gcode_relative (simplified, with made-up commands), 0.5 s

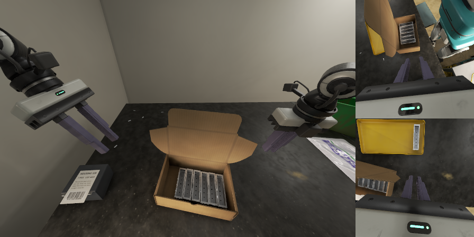R 437 -332 192, 15 2 -99, -6 -100 -3, 15. L 380 193 281, -9 -49 -87, -98 18 0, 34. Base. Head 0 37. Camera 157 0 530, 80 0 -60, 0 -100 0

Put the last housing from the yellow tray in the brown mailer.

T1 G91 G1 X120.6 Y9.2 Z-65.7 A-0.9 B-3.6 C4.1 S14.7
